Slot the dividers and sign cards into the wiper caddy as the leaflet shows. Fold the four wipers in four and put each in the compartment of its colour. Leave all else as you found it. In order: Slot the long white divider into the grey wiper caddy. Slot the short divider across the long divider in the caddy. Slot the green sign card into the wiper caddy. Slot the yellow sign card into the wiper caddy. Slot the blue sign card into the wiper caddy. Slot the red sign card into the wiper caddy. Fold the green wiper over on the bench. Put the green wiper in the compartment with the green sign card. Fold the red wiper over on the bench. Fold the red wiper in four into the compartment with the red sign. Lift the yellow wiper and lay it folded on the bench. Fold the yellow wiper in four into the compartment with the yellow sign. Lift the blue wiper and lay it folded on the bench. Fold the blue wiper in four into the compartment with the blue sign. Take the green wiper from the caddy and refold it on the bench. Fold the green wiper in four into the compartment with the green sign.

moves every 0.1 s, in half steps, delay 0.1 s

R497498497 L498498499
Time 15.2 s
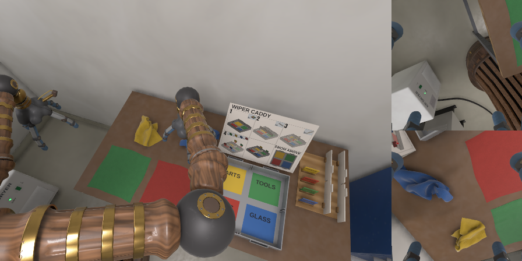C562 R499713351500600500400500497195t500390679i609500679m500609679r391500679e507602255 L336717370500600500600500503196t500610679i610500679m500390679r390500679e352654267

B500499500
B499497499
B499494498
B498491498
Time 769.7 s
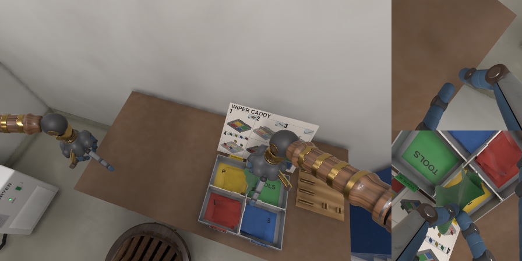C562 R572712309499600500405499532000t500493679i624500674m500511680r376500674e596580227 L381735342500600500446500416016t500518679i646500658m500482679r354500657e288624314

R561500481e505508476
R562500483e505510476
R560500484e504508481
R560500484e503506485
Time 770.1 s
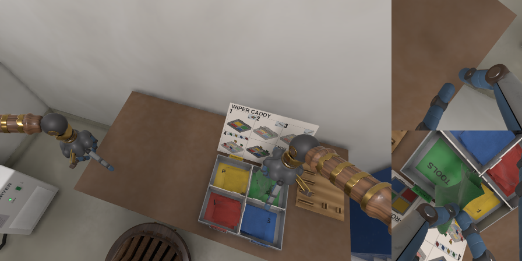C562 R587712306499600500405499532000t500493679i624500674m500511680r376500674e597582220 L381735342500600500446500416016t500518679i646500658m500482679r354500657e288624314

R560500484e503508485
R561500481e504516481
R559500482e503516487
R560504484e503516493
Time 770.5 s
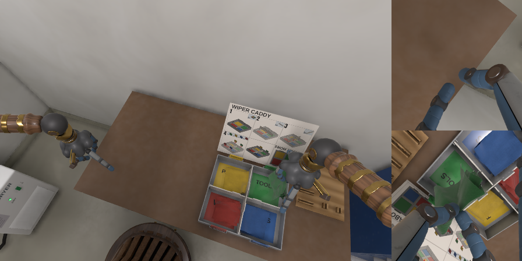C562 R601713303499600500405499532000t500493679i624500674m500511680r376500674e597584216 L381735342500600500446500416016t500518679i646500658m500482679r354500657e288624314

R560508484e503518493
R558510484e503524495
R558512484e503528495
R556516485e502526500
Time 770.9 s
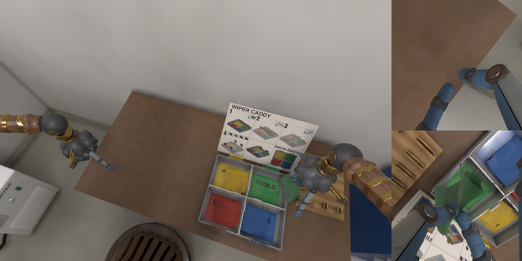C562 R615715300499600500405499532000t500493679i624500674m500511680r376500674e598589213 L381735342500600500446500416016t500518679i646500658m500482679r354500657e288624314

R556518485e501526504
R554522485e501532506
R552526486e501538506
R540534488e501538514
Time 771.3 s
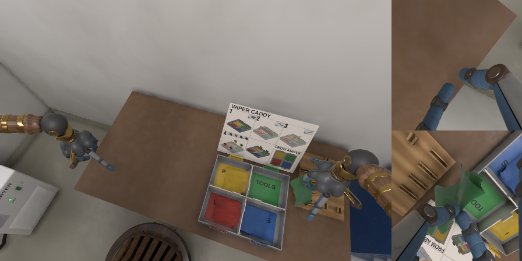C562 R628720297499600500405499532000t500493679i624500674m500511680r376500674e598595213 L381735342500600500446500416016t500518679i646500658m500482679r354500657e288624314

R523548493e499546515
R506550499e498542517 Le503498505
R494542501e497534515
R490530502e497522513
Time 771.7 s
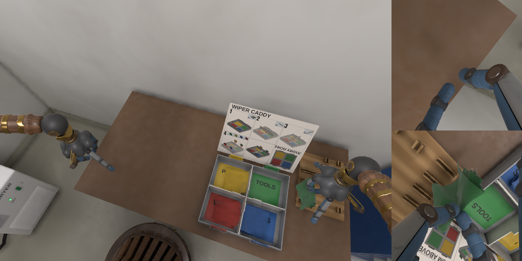C562 R632730296499600500405499532000t500493679i624500674m500511680r376500674e598604216 L381734342500600500446500416016t500518679i646500658m500482679r354500657e288624315

R492520500e498518511
R496504499e498502509
hold
hold
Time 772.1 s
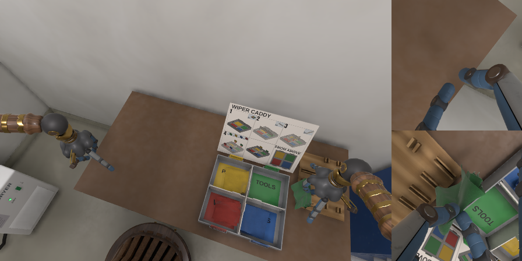C562 R631734297500600500405500532000t500493679i624500674m500511680r376500674e598605216 L381735342500600500446500416016t500518679i646500658m500482679r354500657e288623315

hold
hold
hold
R496496499
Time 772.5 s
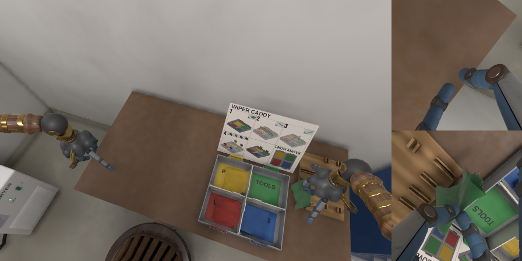C562 R631735297500600500405500532000t500493679i624500674m500511680r376500674e598605216 L381735342500600500446500416016t500518679i646500658m500482679r354500657e288624315

R494496499
hold
hold
hold
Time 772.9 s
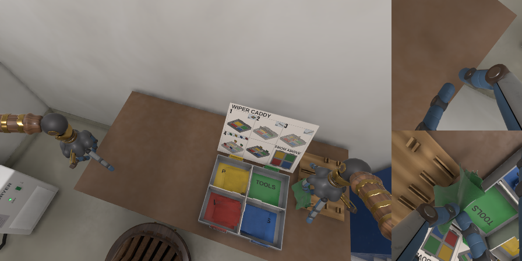C562 R631734297500600500405500532000t500493679i624500674m500511680r376500674e598605217 L381735342500600500446500416016t500518679i646500658m500482679r354500657e288624315

hold
hold
hold
R496498501
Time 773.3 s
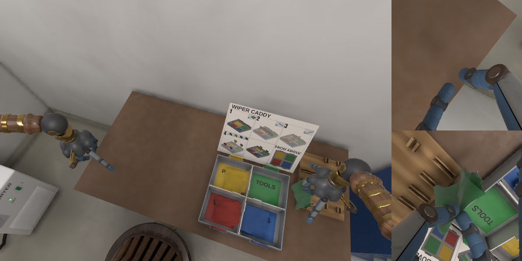C562 R631734297500600500405500532000t500493679i624500674m500511680r376500674e598605217 L381735342500600500446500416016t500518679i646500658m500482679r354500657e288624315

R492500502
R486502503
R480506503
R477508505
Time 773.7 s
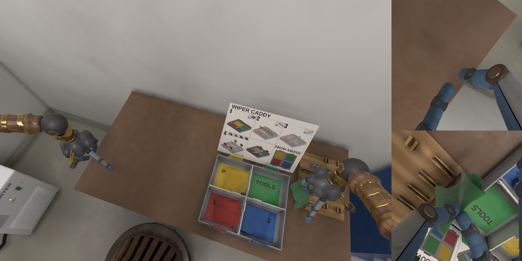C562 R629735297500600500405500532000t500493679i624500674m500511680r376500674e598605217 L381735342500600500446500416016t500518679i646500658m500482679r354500657e288624315

R475510508
R473510508
R473510506e499520502
R473510506e498528499
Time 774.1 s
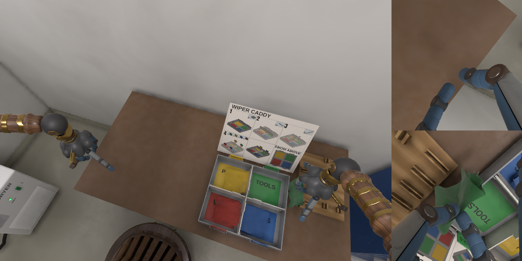C562 R624738299500600500405500532000t500493679i624500674m500511680r376500674e598607218 L381735342500600500446500416016t500518679i646500658m500482679r354500657e288624315

R473512506e498526499
R475510506e498514509
R475512506e497508515
R475510508
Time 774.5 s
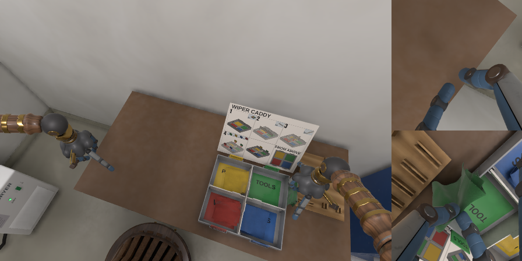C562 R619741301500600500405500532000t500493679i624500674m500511680r377500674e597610218 L381735342500600500446500416016t500518679i646500658m500482679r354500657e288624315

R473514506
R475512506
R475512506
R475512506
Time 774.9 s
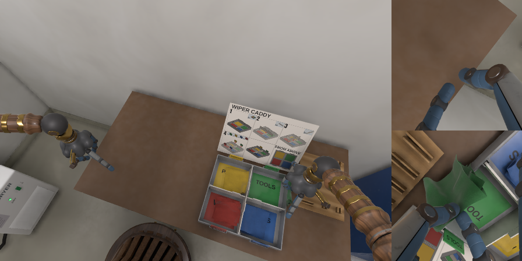C562 R613744303500600500405500532000t500493679i624500674m500511680r377500674e597612220 L381735342500600500446500416016t500518679i646500658m500482679r354500657e288624315

R475512506
R475512506
R475512508e496508519
R475512508e496506519
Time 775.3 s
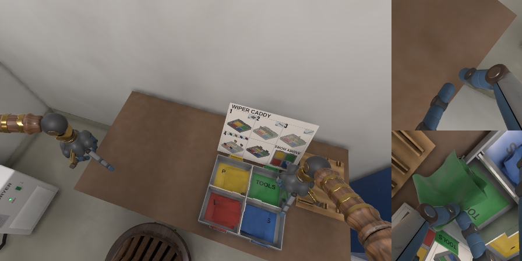C562 R608748304500600500405500532000t500493679i624500674m500511680r377500674e596614222 L381735342500600500446500416016t500518679i646500658m500482679r354500657e288624315

R475512506e497510513
R475510506e497512513
R473510506e496510517
R473508506e496508517
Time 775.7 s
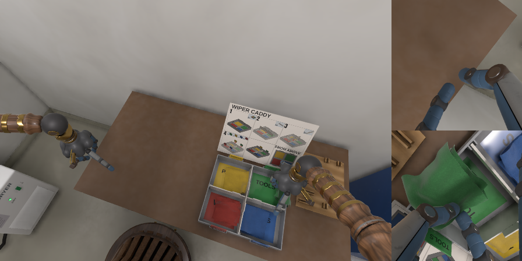C562 R603750306500600500405500532000t500493679i624500674m500511680r377500674e596616224 L381735342500600500446500416016t500518679i646500658m500482679r354500657e288624315

R473508506e496512517
R473506508e496510517
R473506508
R473504506e496518501
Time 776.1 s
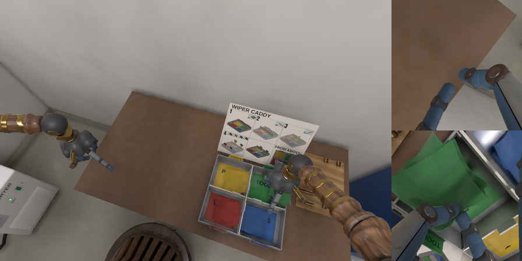C562 R597753308500600500405500532000t500493679i624500674m500511680r377500674e595617227 L381735342500600500446500416016t500518679i646500658m500482679r354500657e288624315

R471502507e495532495
R473502506e494528501
R473502506e496512507
R471502509e496506517
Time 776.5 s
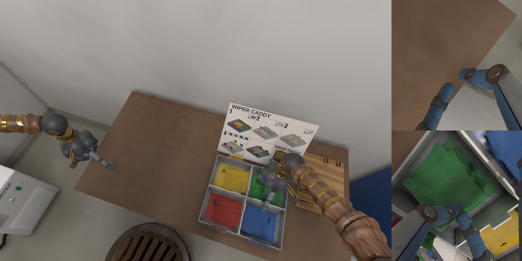C562 R591754310500600500405500532000t500493679i624500674m500511680r377500674e595621226 L381735342500600500446500416016t500518679i646500658m500482679r354500657e288624315

R471502509
R471504509
R473506506
R477506505
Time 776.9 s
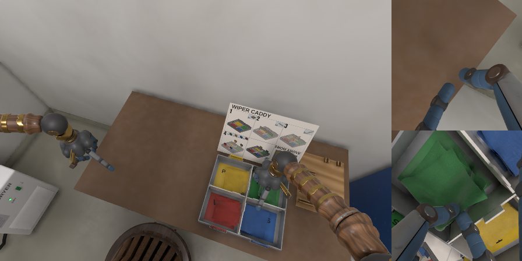C562 R585755312500600500405500532000t500493679i624500674m500511680r377500674e594622229 L381735342500600500446500416016t500518679i646500658m500482679r354500657e288624315

R481506505
R484504504
R490500502
R496498499
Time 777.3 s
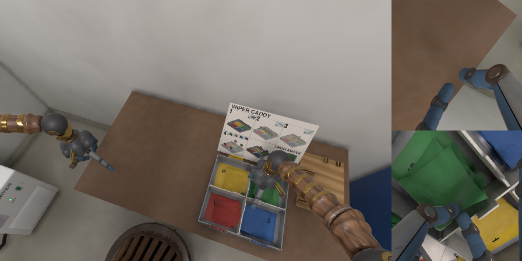C562 R581756313500600500405500532000t500493679i624500674m500511680r377500675e593624230 L381735342500600500446500416016t500518679i646500658m500482679r354500657e288624315

hold
hold
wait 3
R500500498
hold
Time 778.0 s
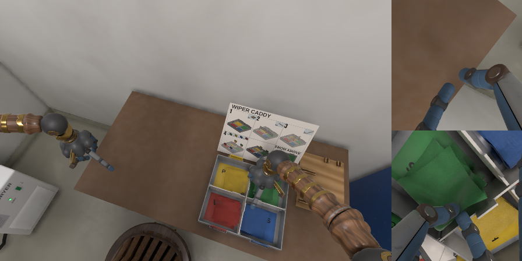C562 R581756313500600500405500532000t500493679i624500674m500511680r377500675e593624230 L381735342500600500446500416016t500518679i646500658m500482679r354500657e288624315

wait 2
R500500498
hold
R501502498
R501506498
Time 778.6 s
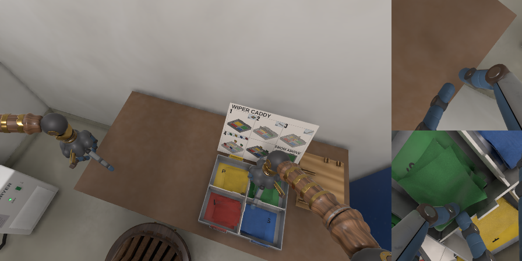C562 R581757313500600500405500532000t500493679i624500674m500511680r377500675e593624230 L381735342500600500446500416016t500518679i646500658m500482679r354500657e288624315

R501506498
R501506498
R501504496
hold
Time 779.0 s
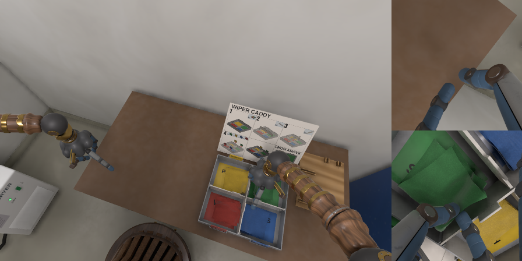C562 R582759313500600500405500532000t500493679i624500674m500511680r377500675e593625230 L381735342500600500446500416016t500518679i646500658m500482679r354500657e288624315

R500500498
hold
hold
hold
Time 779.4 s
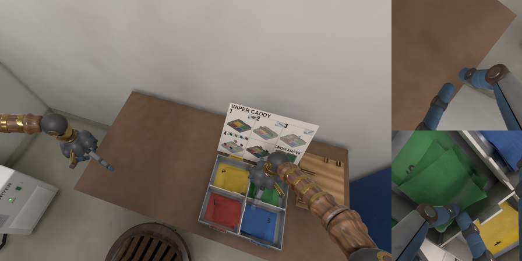C562 R582759313500600500405500532000t500493679i624500674m500511680r377500675e593626230 L381735342500600500446500416016t500518679i646500658m500482679r354500657e288624315

hold
R500496498t500527480i507500496m500460468r493500495
R500494498t500513489i507500495m500477483r492500495
R498494499t500496498i515500489m500499496r484500489
R498494499t500490500i520500484m500507500r478500483
R500494498t500490501i520500484m500509501r485500488
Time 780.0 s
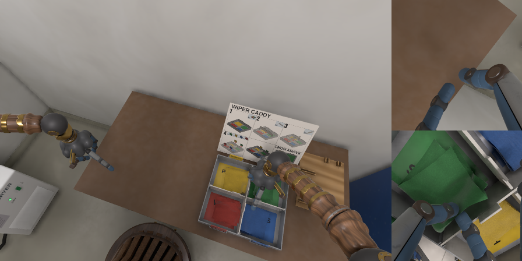C562 R582758313500600500405500532003t500488677i632500669m500511677r363500665e593625230 L381735342500600500446500416016t500518679i646500658m500482679r354500657e288624315

R500494498
R500494498t500498501i509500492m500503501r495500496
R500494498i505500496
R498490499t500501500i504500496e501492504
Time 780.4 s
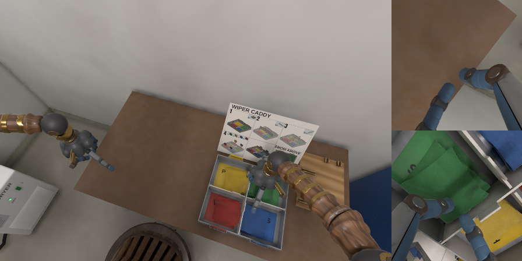C562 R582757313500600500405500532017t500481679i643500660m500518679r356500660e593625230 L381735342500600500446500416016t500518679i646500658m500482679r354500657e288624315

R498484499i502500498e501488506
R500474498e503484503
R500462498e505478497
R500454498e507472494
